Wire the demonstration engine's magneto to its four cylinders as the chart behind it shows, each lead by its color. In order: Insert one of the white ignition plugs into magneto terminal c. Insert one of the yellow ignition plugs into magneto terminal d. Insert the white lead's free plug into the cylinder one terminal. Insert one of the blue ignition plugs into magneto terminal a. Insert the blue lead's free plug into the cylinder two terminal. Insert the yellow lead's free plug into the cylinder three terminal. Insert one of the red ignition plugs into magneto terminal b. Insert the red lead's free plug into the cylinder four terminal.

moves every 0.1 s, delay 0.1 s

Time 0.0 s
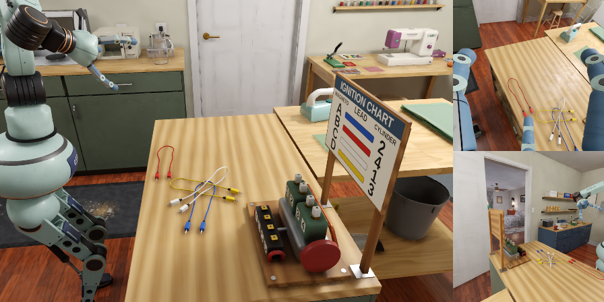C531 R417564490546547576576523440142t500418647i571541647m429541647e344505512

hold
B500499500
B500497499
B501493498
B502489497
B502486497
B502483496
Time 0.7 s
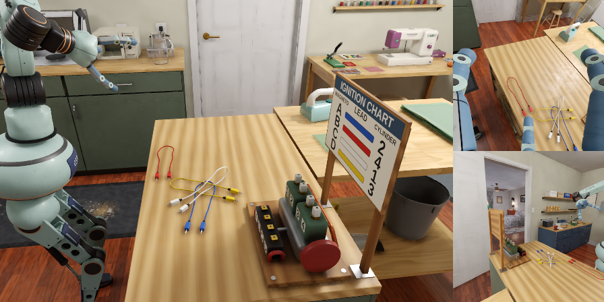C531 R418564488546547575576523439142t500418647i571541647m429541647e345505509

B503480495
B503477494
B503474494
B503472493
B504470493
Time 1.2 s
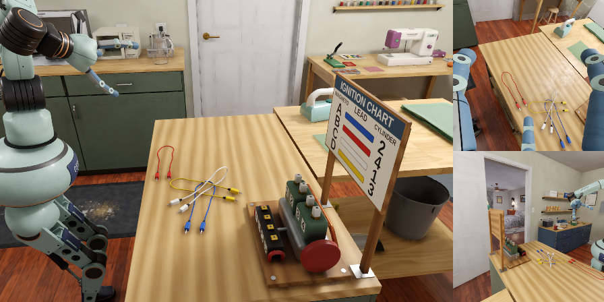C531 R423564474548547574575523438142t500418647i571541647m429541647e350505496

B505467492
B505465492
B504465491
B504463491
B505462491
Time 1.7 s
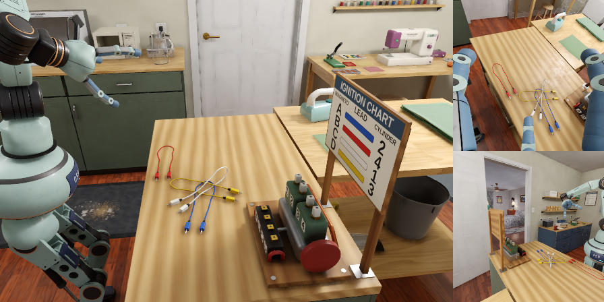C531 R429564456550547573573523436142t500418647i571541647m429541647e356505482

B505461491
B505461490
B505461490
B505461491
B505462491
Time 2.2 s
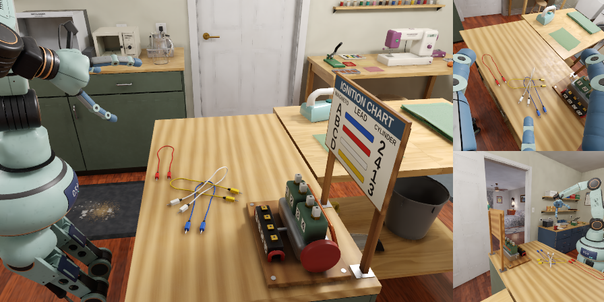C531 R435564433552547571571523433142t500418647i571541647m429541647e363505461

B505462491
B504464491
B504466491
B504468492
B504469493
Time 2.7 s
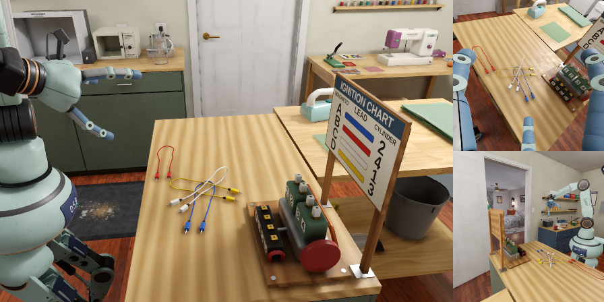C531 R440564409555547569568523430142t500418647i571541647m429541647e370505438

B504471493
B504474493
B503476494
B502479495
B502483496
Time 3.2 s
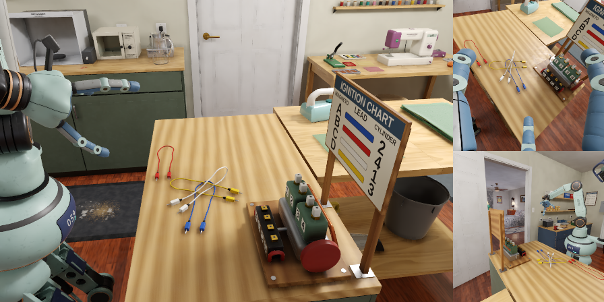C531 R443564393556547568566523429142t500418647i571541647m429541647e374505424

B502486497
B502489498
B501493498
B501496499
hold
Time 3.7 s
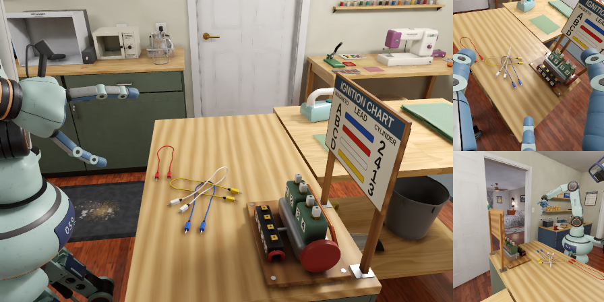C531 R445564386557547567566523428142t500418647i571541647m429541647e375505419

hold
hold
hold
hold
Rt500508500i493496500m507496500
Rt500520505i480489505m520489505
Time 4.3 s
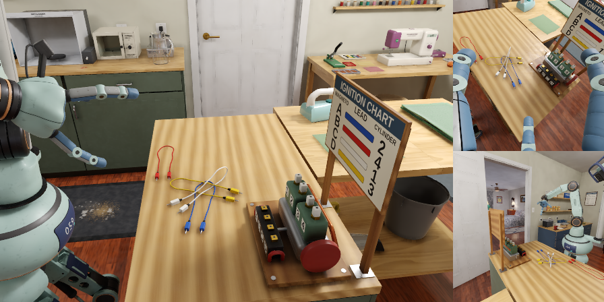C531 R445564386557547567566523428142t500418647i571541647m429541647e375505419

Rt500547506i468482505m532482505
Rt500547502i468482502m532482502
Rt500550492i474485498m526485498
Rt500549478i482489496m518489496
Rt500544469i489493496m511493496
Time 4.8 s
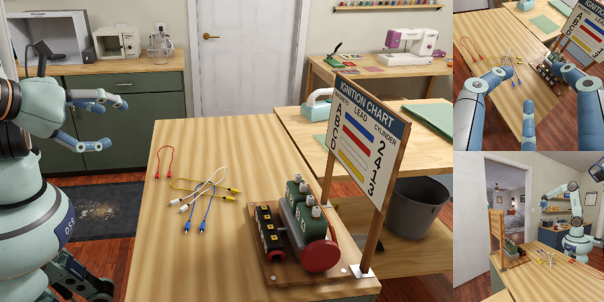C531 R445564386557547567566523428044t500483648i531518650m469518650e375505419

Rt500535460
Rt500521471
hold
Rt500503494
hold
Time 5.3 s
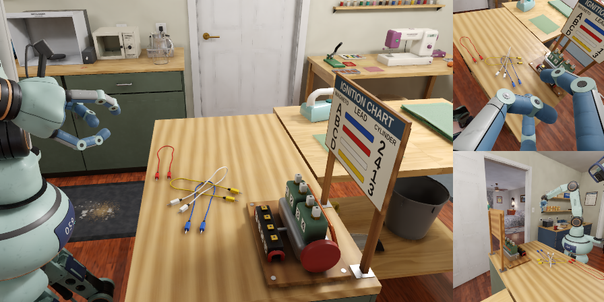C531 R445564386557547567566523428038t500528605i523513647m477513647e375505419

Rt500500498i492496500m508496500
hold
Ri493496500m507496500
hold
hold
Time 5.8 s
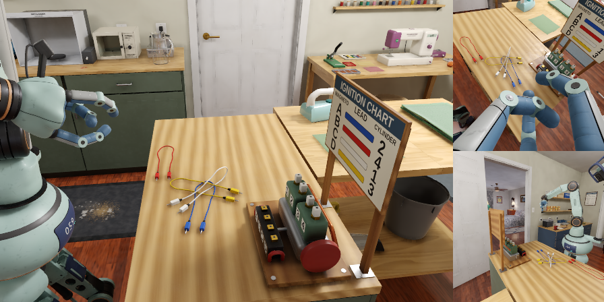C531 R445564386557547567566523428028t500528602i516510647m484510647e375505419

Rt500500501
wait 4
R502506505498496502500
R504513511495491504500
R507521517492487505500
R510527523489483507500
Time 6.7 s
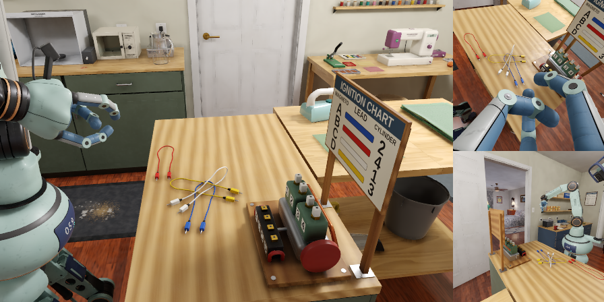C531 R446568389549552570571522433026t500528603i515508647m485508647e377505419

R512533530487479509500
R514538535486477509500
R515541538487478509500
R516543540488478508500
R516543540489479507500
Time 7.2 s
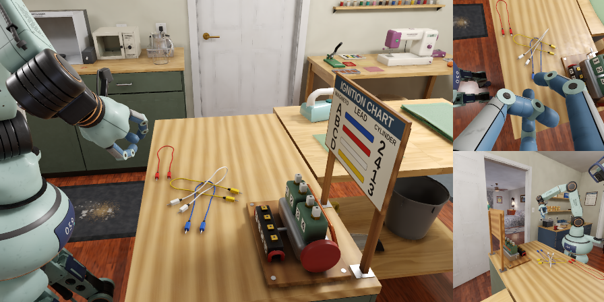C531 R451586405515572568588522458026t500528603i515508647m485508647e384507419

R516542541489480507500
R516543542489481506500
R516543542489481506500
R515544542489480506500
R515543541490480505500
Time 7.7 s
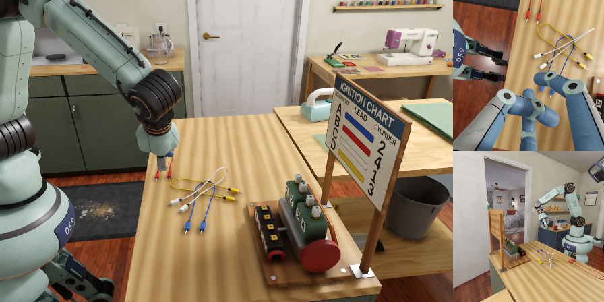C531 R459613429477585547595530492026t500528603i515508647m485508647e405515424

R515544541489480505500
R514545541488479505500
R513545539487477505500
R511544535486476504500
R507539528486476504500
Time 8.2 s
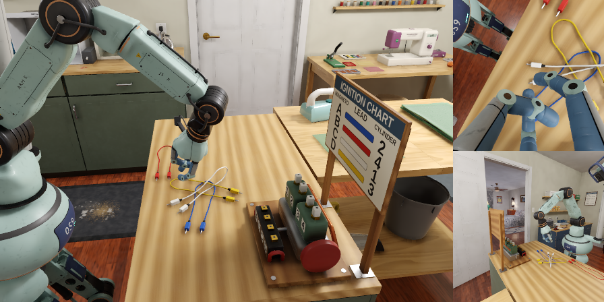C531 R466635448456588517589540520026t500528603i515508647m485508647e422528436

R504533521486476504500
R501526514487479504500
R499520508489482503500
R497514502492487502500
R496510499495492501500
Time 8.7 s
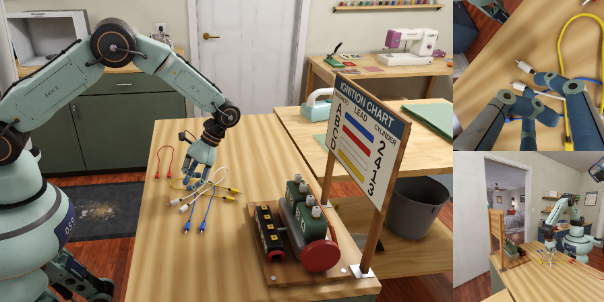C531 R467652457451583473571556543026t500528603i515508647m485508647e433545455

R497505499
hold
hold
R500500500500500500500
R500501499
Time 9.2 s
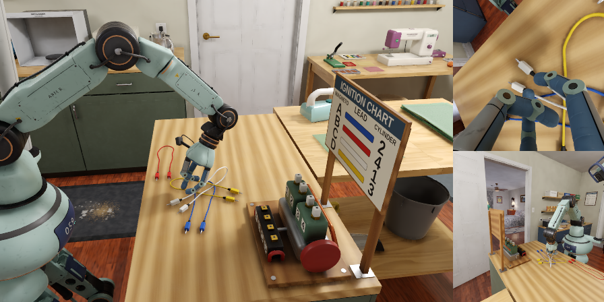C531 R466654457452582468569558545026t500528603i515508647m485508647e434546456

R497505498500499500500
R492509495
R489511493500499500500
R488511492
R489510493
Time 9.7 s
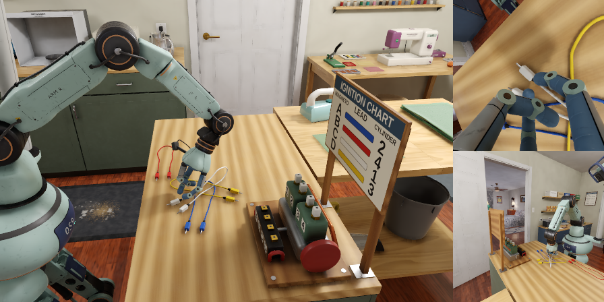C531 R463658455452582468568558546026t500528603i515508647m485508647e433546456

R492508495
R495505497
R498503498
hold
R500501500
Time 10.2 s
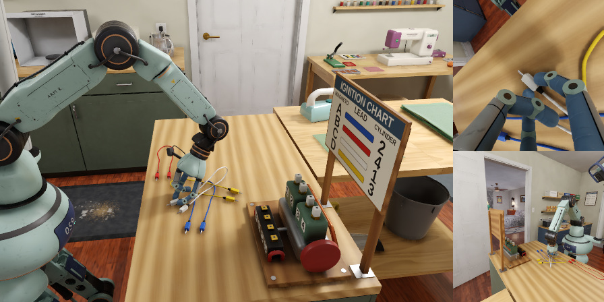C531 R460661453452582468568558546026t500528603i515508647m485508647e433545455

hold
Rm499501500
Ri491495499m509495499
Ri476486484m523487484
Ri475485482m525485482
Ri475490482m525489482
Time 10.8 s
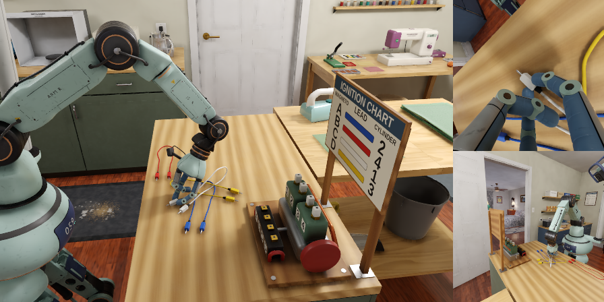C531 R460661453452582468568558546020t500528603i512504646m488504646e433546455

Ri476497487m524496487
Ri476499487
Rm524498487
hold
hold
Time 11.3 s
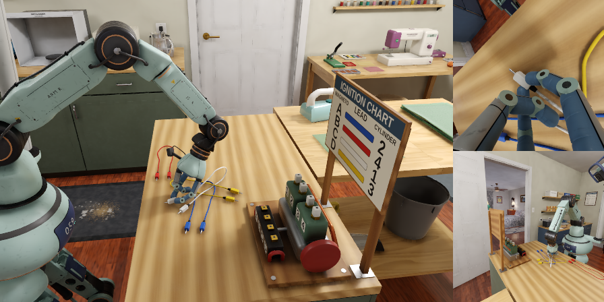C531 R460661453452582468568558546019t500528603i511497644m488498644e433546455

hold
R500490500501501498500
R499480502501502494500
R497473512502504488500
R496470526504506484500
R496470539505507482500
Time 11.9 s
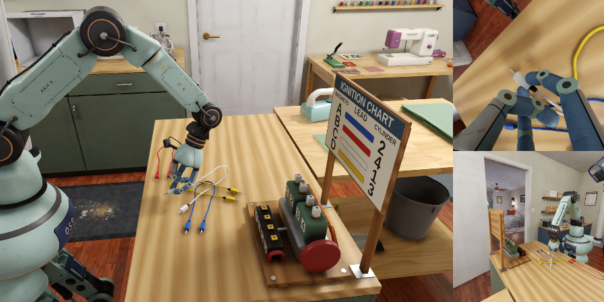C531 R460653456462588472577547544019t500528603i511497644m489498644e427537454

R497473548505506483500
R502477553505505485500
R508480554505504487500
R513484554505504488500
R516486554505504489500
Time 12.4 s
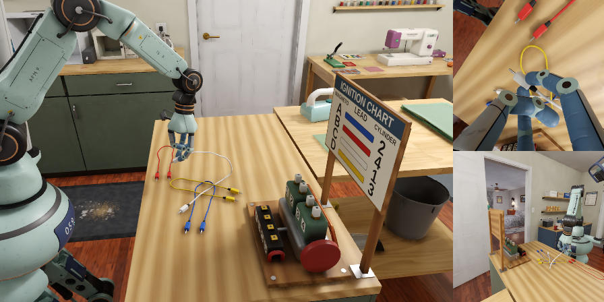C531 R463639487489598483591516538019t500528603i511497644m489498644e411524460

R520488553506503489500
R524489551506503490500
R527490550505503490500
R530492549505503490500
R533491547505503490500
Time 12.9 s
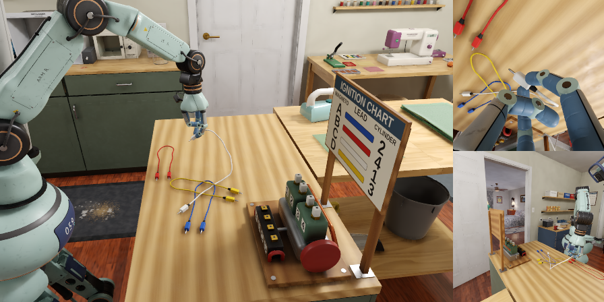C531 R475634512506599491594497533019t500528603i511497644m488498644e411528468

R535488545505503490500
R535482542505503489500
R535476538505503489500
R532467532505503489500
R528459525506503488500
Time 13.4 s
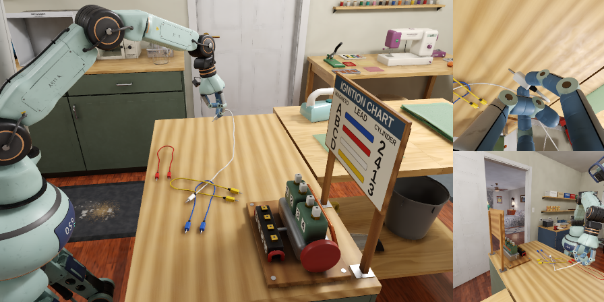C531 R495622537525597499594476526019t500528603i511498644m488498644e416540480

R521450517506503488500
R513446509505504489500
R506444500504504489500
R500443492504504490500
R495443485504504491500
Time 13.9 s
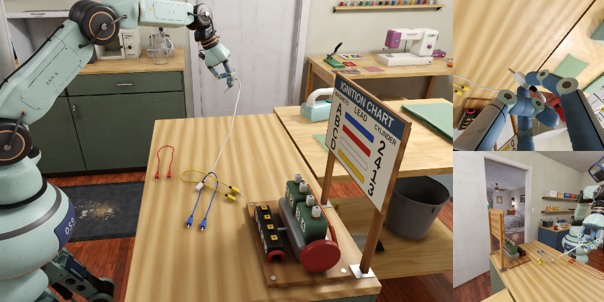C531 R502596541543590505588457517019t500528603i511498644m488498644e413536479

R492446480504503491500
R491449476503503492500
R490450472502503494500
R488453468501502496500
R486456465
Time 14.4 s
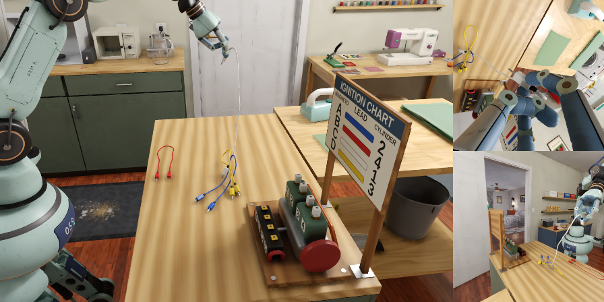C531 R498567529556583508582444509019t500528603i511498644m488498644e400520466

R485464464500501499500
R486473466500501499500
R487481472
R490489480
R495495490
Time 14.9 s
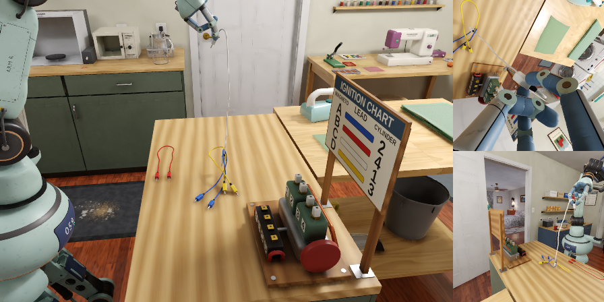C531 R491551511558581508581442508019t500528603i511498644m488498644e388509452

hold
R500500500
hold
hold
hold
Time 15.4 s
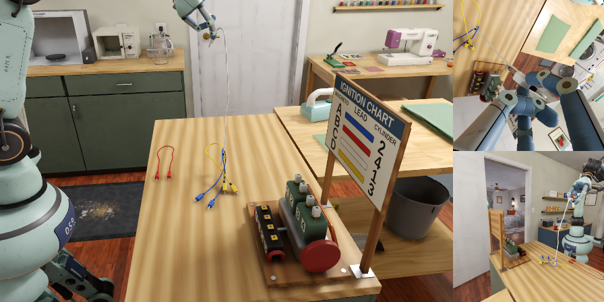C531 R490550510558581507581442508019t500528603i511498644m488498644e387508450

R500500494
R499500485
R497499476
R497499470
R497498467
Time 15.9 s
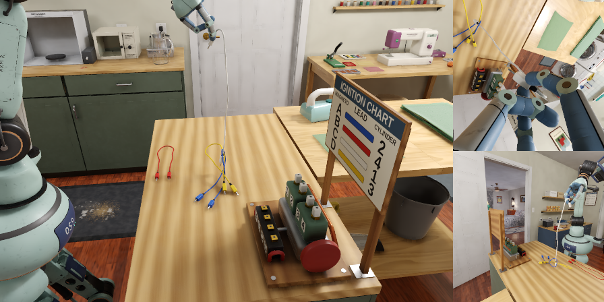C531 R489550502558581507581442508019t500528603i511498644m488498644e384507447

R498495467
R500491469
R501486471
R502481474
R503477478
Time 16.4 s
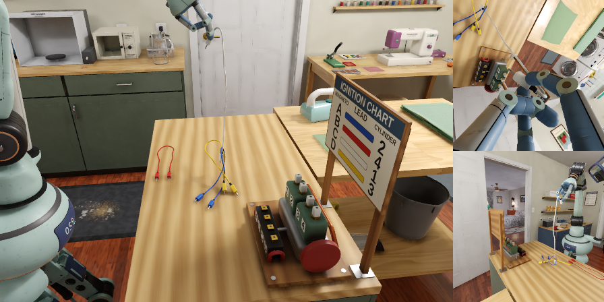C531 R489544484557582507581442508019t500528603i511498644m488498644e376504439

R505473484
R506471488
R505475492
R503483495
R502491498
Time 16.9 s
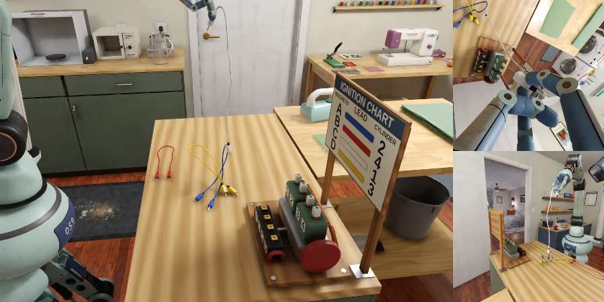C531 R491532478557582507581442508019t500528603i511498644m488498644e378505439

hold
hold
R500500500500500499500
hold
hold
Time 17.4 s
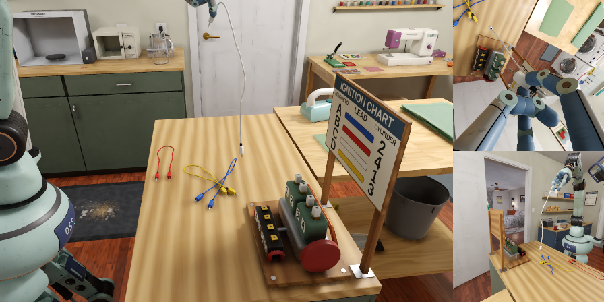C531 R492530478558581507581442508019t500528603i511498644m488498644e379505439

hold
hold
hold
hold
hold
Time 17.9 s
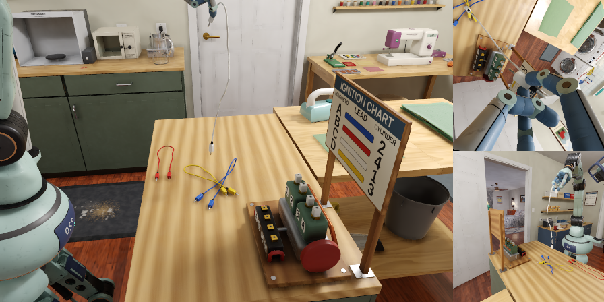C531 R492530478558581507581442508019t500528603i511498644m488498644e379505439

hold
hold
hold
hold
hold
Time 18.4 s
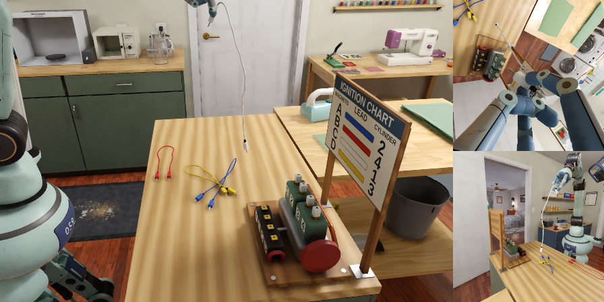C531 R492530478558581507581442508019t500528603i511498644m488498644e379505439

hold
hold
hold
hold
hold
